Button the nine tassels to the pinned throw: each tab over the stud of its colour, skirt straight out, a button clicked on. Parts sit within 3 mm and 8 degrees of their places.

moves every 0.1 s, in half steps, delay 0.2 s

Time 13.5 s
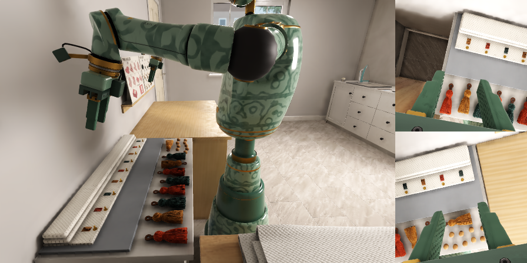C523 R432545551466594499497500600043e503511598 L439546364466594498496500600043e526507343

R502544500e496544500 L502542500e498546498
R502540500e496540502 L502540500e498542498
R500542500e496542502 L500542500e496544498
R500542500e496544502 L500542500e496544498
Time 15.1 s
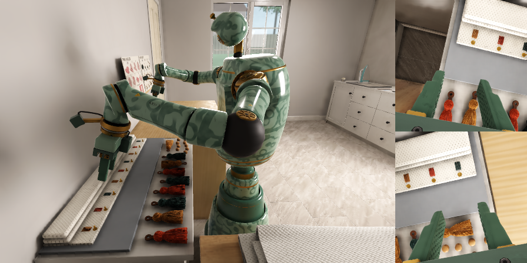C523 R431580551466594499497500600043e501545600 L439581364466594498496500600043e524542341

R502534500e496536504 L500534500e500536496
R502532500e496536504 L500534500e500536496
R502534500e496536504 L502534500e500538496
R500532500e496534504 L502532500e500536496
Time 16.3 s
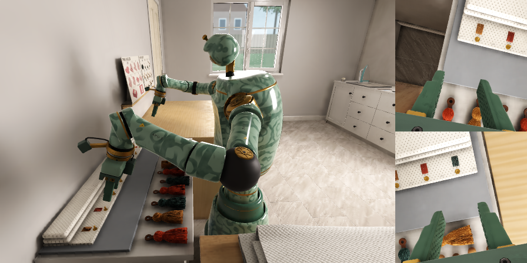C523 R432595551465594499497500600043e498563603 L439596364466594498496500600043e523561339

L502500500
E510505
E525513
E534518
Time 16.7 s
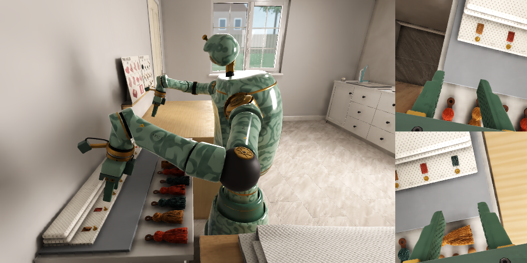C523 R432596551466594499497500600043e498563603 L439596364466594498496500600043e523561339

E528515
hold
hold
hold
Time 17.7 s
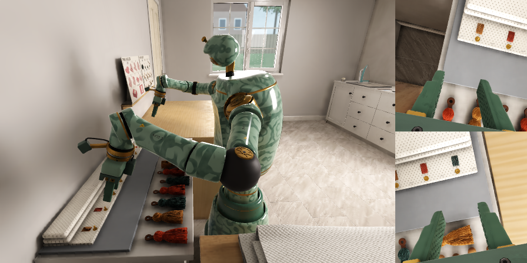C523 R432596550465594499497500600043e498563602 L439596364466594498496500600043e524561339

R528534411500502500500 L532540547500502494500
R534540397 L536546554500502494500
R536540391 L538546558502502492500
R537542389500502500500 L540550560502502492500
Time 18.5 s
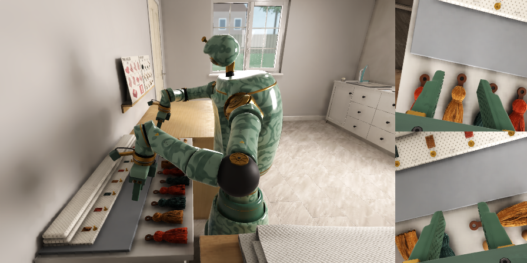C523 R444611514466594500499500600043e478571583 L452613384474596499498500600043e523565340

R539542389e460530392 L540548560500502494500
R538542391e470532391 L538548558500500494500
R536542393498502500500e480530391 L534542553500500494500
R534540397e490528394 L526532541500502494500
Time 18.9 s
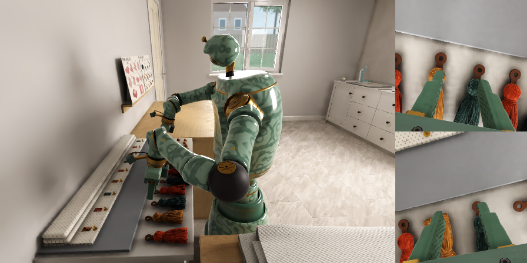C523 R452621487466594501500499600043e466578555 L461625399479598500499500600043e518574343

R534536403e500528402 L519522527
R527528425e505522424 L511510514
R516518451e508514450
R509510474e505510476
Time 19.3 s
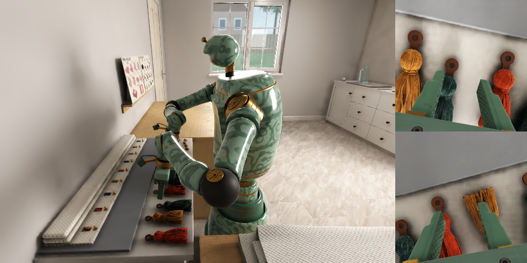C523 R459629468466594501501499600043e465582538 L465631406482598500500500600043e515578346

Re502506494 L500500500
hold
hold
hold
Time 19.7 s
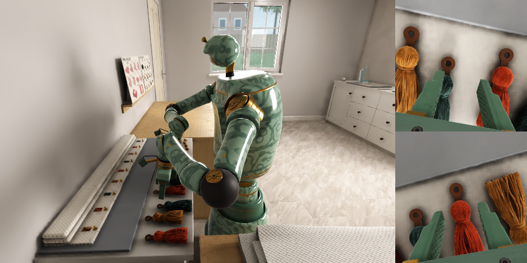C523 R461632461466594501501500600043e466584531 L466632407482598500500500600043e515578346

hold
R498516498500502500500 L509502484500520498500
R498534494 L519506469502540498500
R500542492 L524508461502548500500
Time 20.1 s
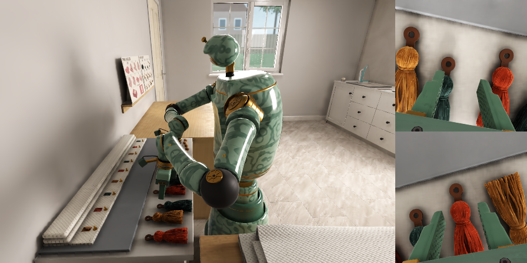C523 R461633461466594500501500600043e466585531 L466632405483599501505500600043e516577345

R502540496 L523510465502546502500
R502532500 L513520479500528500500
R500524502 L504532492
R500514500 L502536500
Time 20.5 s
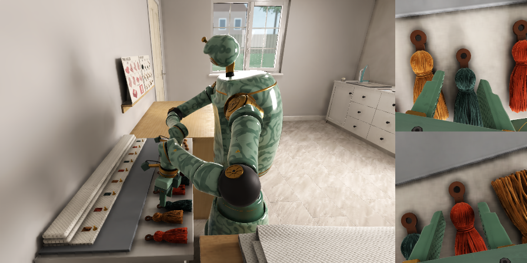C523 R461641460466594501501500600043e469591531 L470635398484598506535500594043e526572340

R500506500500500500460 L502532502
R502502500500500498460 L502532498
R500500498500498498460 L502538492
R498498496500500500490 L503536486
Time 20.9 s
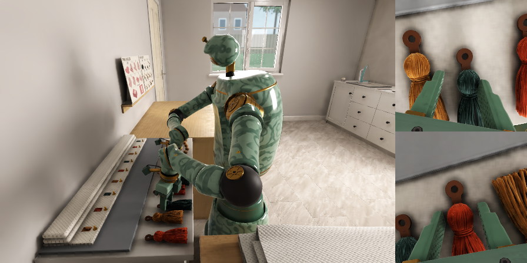C523 R461643460466594501502500600029e470592531 L470639400484598508535498594045e526574341

R498496496500502500490 L501530480492500500460
R500482498500500500490 L500506498498500502460
R502466504 L502496502498500502460
R498454506
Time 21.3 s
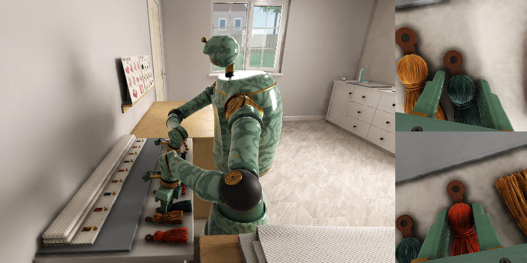C523 R461642459466594501501500600029e469591531 L471644398484599507535499594029e526575341

R492450512e486472511 L500494500
R477458533e489478534 L500480500
R464472557500500500500e494486560 L500466502
R451486576e503496582 L494454504
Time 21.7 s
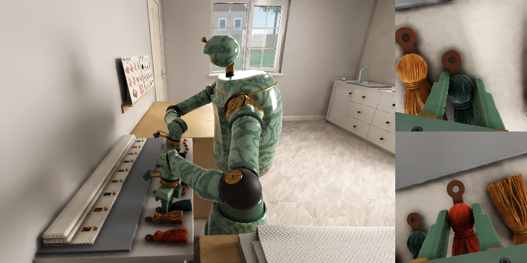C523 R458632463466594500501500600029e466586534 L471642398484598506535500594029e526575341

R442496590500498500500 L486448505500496500500
R440500596 L464454511500492500500
R440502598500498500500 L441468520500486498500
R438502598 L417482527500480498500
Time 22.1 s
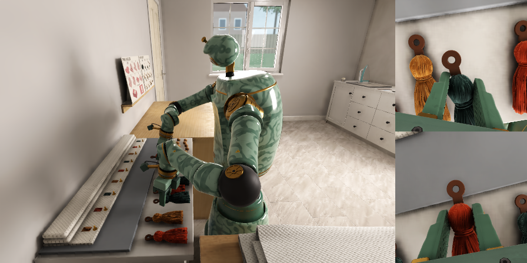C523 R447630481466594499500501600029e468585554 L467632399483598506532500595029e523573342

R436500597502498500500 L401494530498476500500e412532548
R438500598 L395500532498474502500
R438500596500498502500 L393500534500474502500
R442500594500498502500 L399502532500474502500
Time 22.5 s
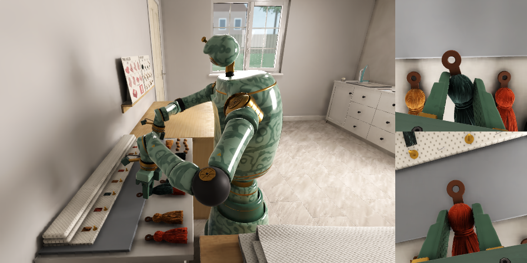C523 R433631502467594500499500600029e475583571 L447630405484599503516500599029e505580351

R447502584 L409504528498476502500
R457506566500498500500 L429510521498482502500
R472508545 L451512514500488502500
R487506523 L476508507
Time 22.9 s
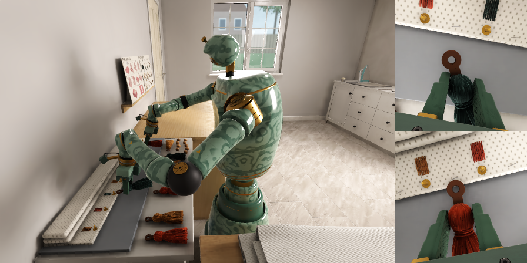C523 R421632520467594499497500600029e480582581 L427631412484599500499500600029e491582364

L492504502500498502500
hold
hold
hold
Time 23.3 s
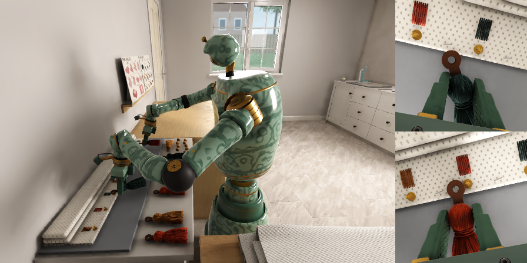C523 R420632523466594499497500600029e481582582 L424632413483599500496500600029e489583367

hold
R502498498
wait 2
R502498500
L502498500
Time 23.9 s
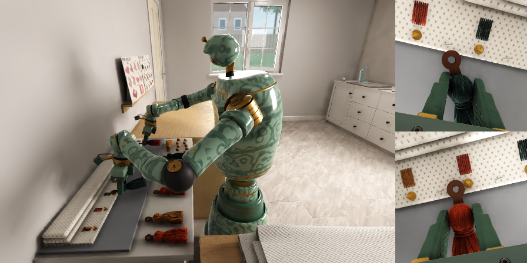C523 R420632523466594499497500600029e481582582 L424632413483599499496500600029e489583367

hold
L498500500500508500500
L494502500500526502500
L490504500500542502500
L488504498502554500500
L488504500502554500500
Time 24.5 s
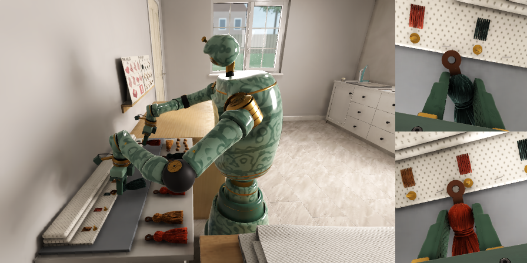C523 R420632523466594499497500600029e481582582 L423632412483598501509500600029e489584367

L490504500500542502500
L494502500500528502500
hold
hold
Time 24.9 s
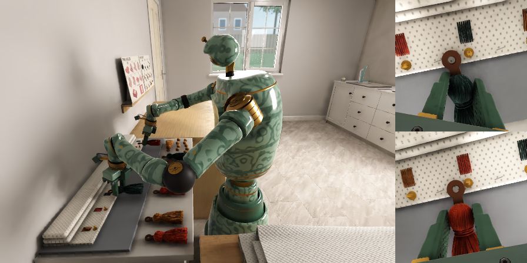C523 R420632523466594499497500600029e481582582 L421634412484598507540500591029e489585367

L500500500500500500500
hold
hold
R498502510 L504500512
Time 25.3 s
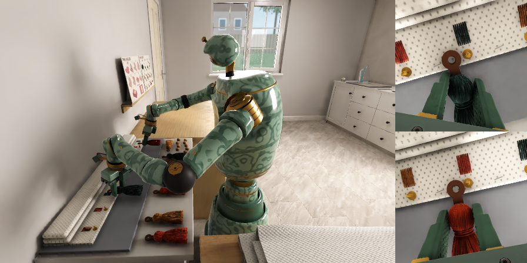C523 R420632523466594499497500600029e481582582 L420634412484598508546500589029e489585367

R493506518500498502500 L505502524500502500500
R493510522 L505502526
R495514518500498500500 L503504520
R498518508 L504510510
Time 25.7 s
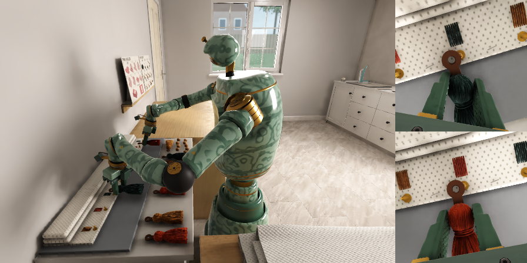C523 R419634526466594498496500600029e483582583 L421634416484598508546500589029e488586369

R500520502 L502518502
R500520500 L500520500
R500520500 L500520500
R502514500 L502516500
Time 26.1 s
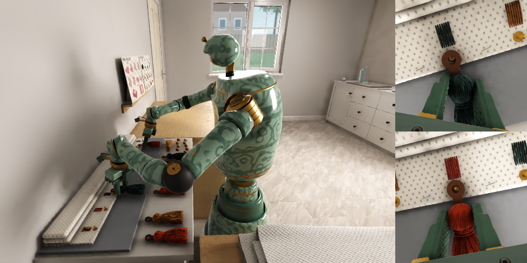C523 R418638527466594498495500600029e484584583 L421638417484598508546500589029e488588370

R502508500500500500514 L500510500500500500517
hold
R500500500 L500500500
R498488498 L498490496
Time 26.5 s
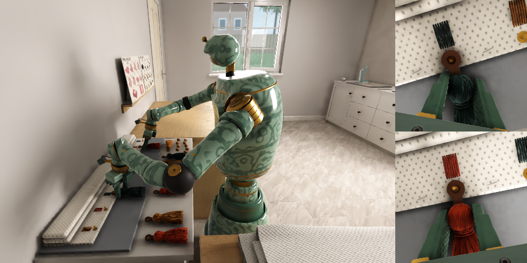C523 R418640527466594498495500600042e484585583 L421639418484598509547500588044e489588371

R500472498 L498474496
R506456498 L506454500500498500500
R514450493 L514448501500496502500
R531464477 L534466503502488504500
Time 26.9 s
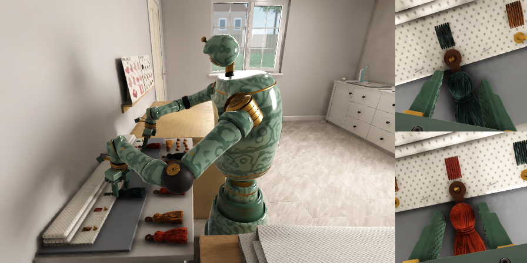C523 R419635527466594498495500600043e483583584 L421634417484598508546500589046e488586370

R554484464500502500500 L556488506502480504497
R576496451 L576498511504472506500
R588498442500502500500 L590500514504466510500
R595498436500502500500 L598498514504464510500
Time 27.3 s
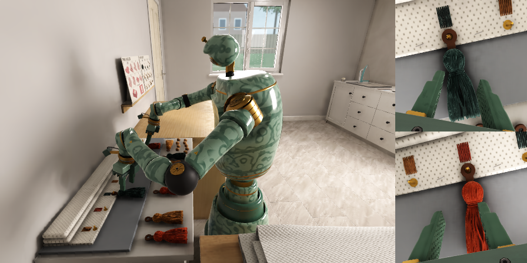C523 R427630521466594498496500600043e483581584 L430630418480598507536500593043e491584365

R595500436500502500500 L598500512502464510500
R591502440e480520461 L592502512502464508500
R584504443500502498500e478520455 L586506512500468508500
R566510457 L568510509500476506500
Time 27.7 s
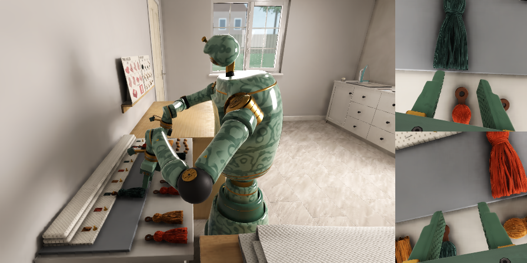C523 R449630506465594499498500600043e480584578 L452630422469595502507500600043e501585356

R545512470500502500500 L546512506500482504500
R523510485 L524510505500490502500
hold
hold
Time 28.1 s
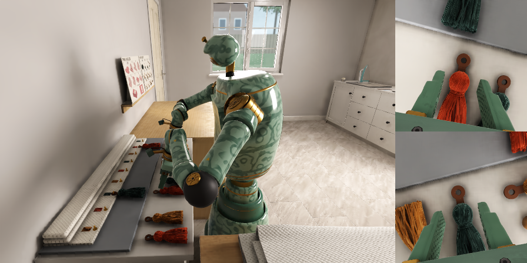C523 R460633499465594499499500600043e477587572 L463632423466594498493500600043e504587356

hold
hold
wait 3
R500516502 L500518500
R500534502 L500534500
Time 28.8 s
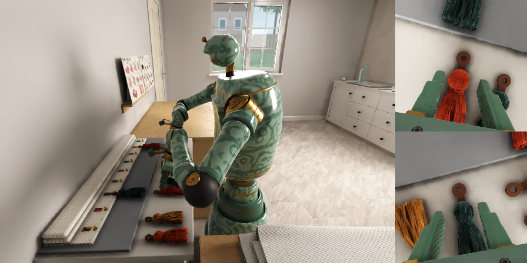C523 R460633499466594499499500600043e477587572 L463632423466594498493500600043e504587356

R502540500 L502538500
R502534500 L502534500
R502526500 L502526500
R500520500 L500518500
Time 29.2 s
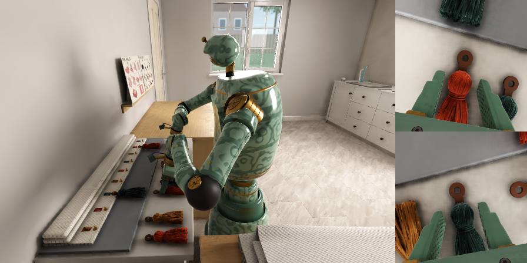C523 R459640499466594499499500600043e480592572 L463640423466594498493500600043e506590356

R500512500 L500512500
R502504500500500500460 L500506500500500500460
R502500500500500500460 L502500500500500500460
R502498500500498500460 L502498500500500500460
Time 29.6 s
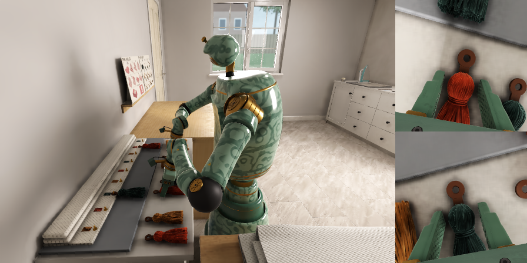C523 R459643499466594499499500600043e481593572 L463643423466594498493500600043e507592357

R500498500 L502498500500500500490
R500496500500500500500 L500496500500500500490
R500482500 L500482500500500500490
R500466500 L500466500
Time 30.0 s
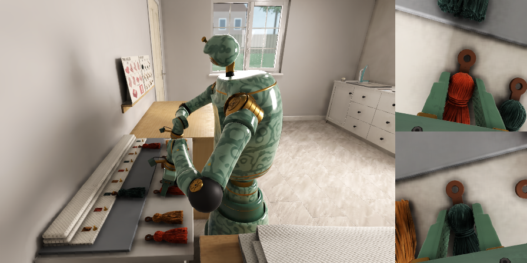C523 R460643499466594499498500600029e481593572 L463643423466594498493500600029e507591357

R496454504 L496454502
R490448512 L490448508
R475458529 L475458521
R458472548 L459472534498502500500
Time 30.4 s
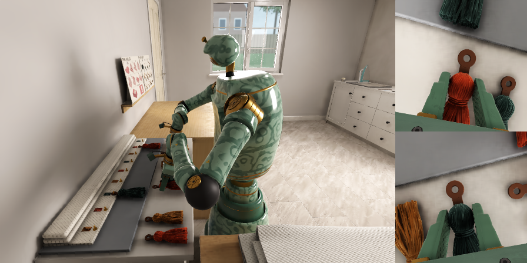C523 R458634500466594499498500600029e478588573 L462634424466594498493500600029e503588357

R443486566 L442486548
R433496577 L434496555500502500500e448516560
R429500583 L430500559
R427500583500498502500 L427498561502502502500
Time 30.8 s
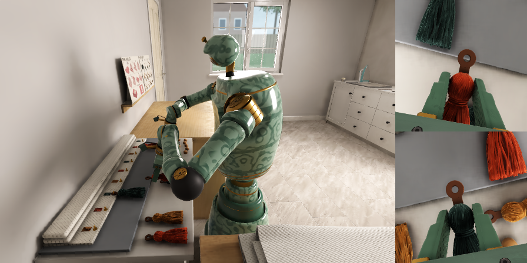C523 R449630511466594499498500600029e481583581 L452630432466594497494501600029e495588363

R427498583 L425498561
R429498583 L426498559500502502500
R433500579500498500500 L430500555500502502500
R437502573 L436502551
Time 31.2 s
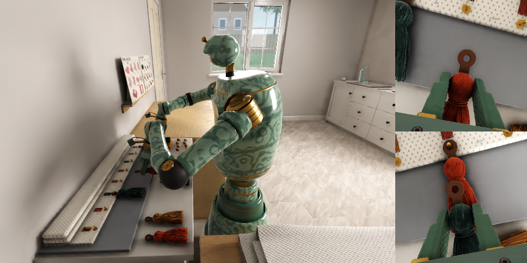C523 R431630531466594499498500600029e490579592 L434630446467594498495501600029e482590382

R452506556 L452506540502502502500
R466508539 L467508529
R483506517 L483506513
L494502504
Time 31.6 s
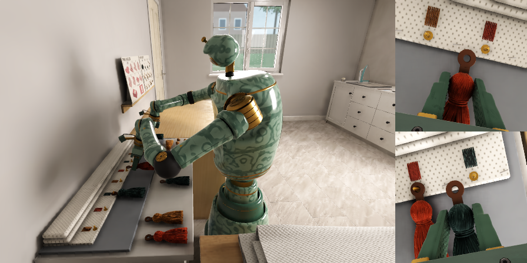C523 R420632544466594498497501600029e492578594 L423631455466594499496500600029e477590393

R502498498
hold
hold
hold
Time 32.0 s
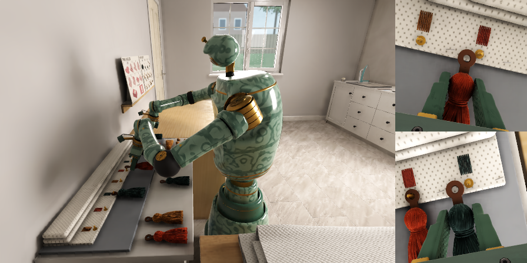C523 R419632545466594499497500600029e492578594 L422632456466594499496500600029e477590394

R498502510 L494504512
R493508520502502500500 L487508523
R491514522 L487512527
R495516516500502500500 L489516522
R500516508 L496518510
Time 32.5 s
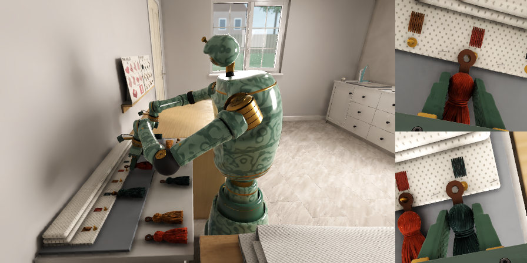C523 R418634548466594500498500600029e492578594 L420634460466594499496500600029e476590398

R500518502 L500518504
R500520500 L500520500
R500522500 L500522498
R500516500 L500516500
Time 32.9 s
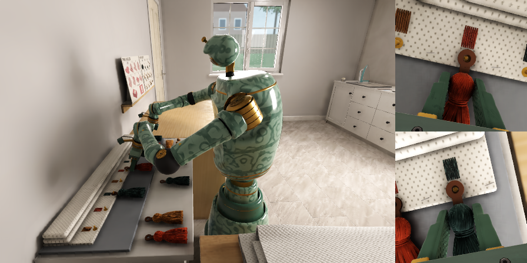C523 R417637549466594499498500600029e493579594 L419637461466594499496500600029e476591400

R500508500500500500514 L500508500500500500514
hold
R500498500 L500500500
R502486500 L502486500
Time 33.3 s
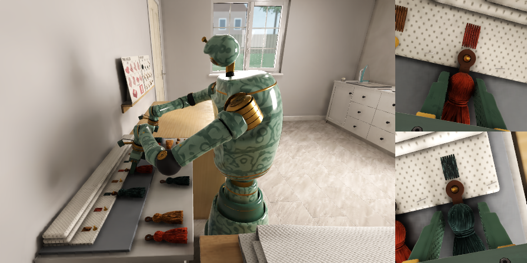C523 R417641549466594499498500600043e493581594 L419640461466594499496500600043e477593401

R502472500 L502472498
R506458500500504500500 L506458496
R516450505500512500500 L514450495
R540462510500528500500 L537462483
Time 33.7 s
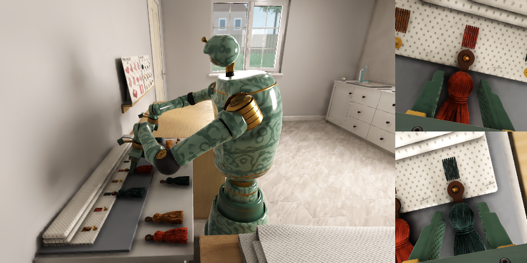C523 R418635549466594500499500600043e493578595 L420635461466594499496500600043e476591399

R567482517500548500491 L563482475500502500500e516506455
R591494524500566500500 L588496464e528514441
R609498528502580500500 L602498456e533510433
R617500529502584498500 L610500454498502498500
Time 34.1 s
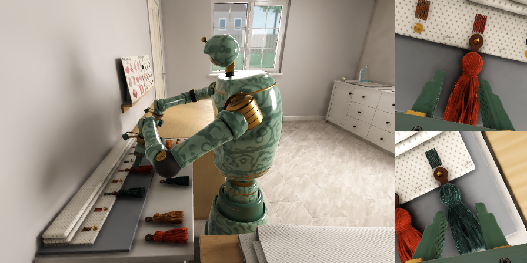C523 R431630553467594511532501595034e498574600 L432630456465594499497500600043e479591390

R617502531500586498500 L610502452
R611506531500582498500 L606504454500502498500
R603512526502576498500 L598506460500502498500
R581518521502560498500 L577510469
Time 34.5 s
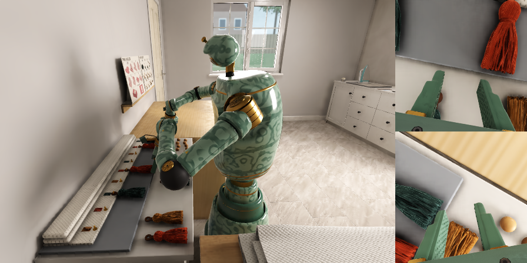C523 R455631559479594527581501559034e505571605 L455630446465594500499499600043e486591376

R555522514500540498500 L553514478
R532516509500522498500 L528512489
R512506502 L510504496
hold
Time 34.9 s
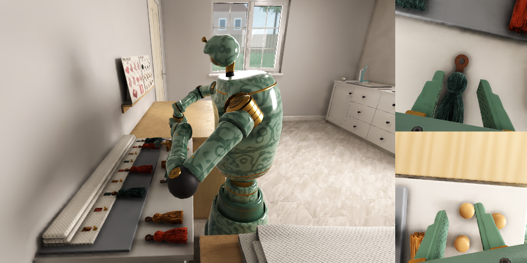C523 R468634562489594533595500530034e509570606 L467632441465594500499500600043e492592370

hold
R500516500 L500518500e512518502
R500530498 L500534500
R500534498 L500538500
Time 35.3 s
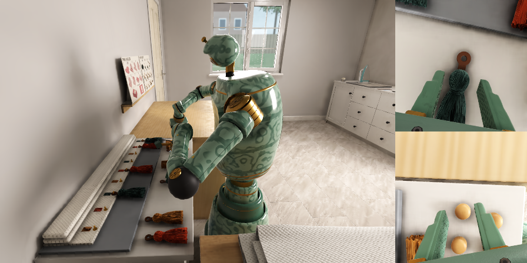C523 R468635562490594533596500529034e508570606 L467633441466594500499500600043e491592370

R500530498 L500534500
R500524500 L502528500
R500518500 L502520500
R500510500 L500510500
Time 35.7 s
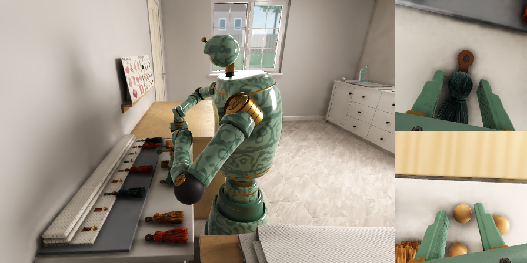C523 R468642562490594533596500529034e508573605 L467641441466594500499500600043e495597370

R502504500500500500466 L502506500500500500460
L502502500500500500460
L500498500500500500465
hold
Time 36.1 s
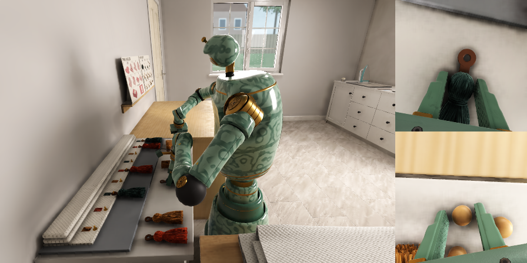C523 R467644562490594533596500530023e508575605 L467643441466594500499500600030e497598370

R500496500 L500494500
R500482500 L500482500
R500466500 L500468500
R496454498500496500500 L498456504
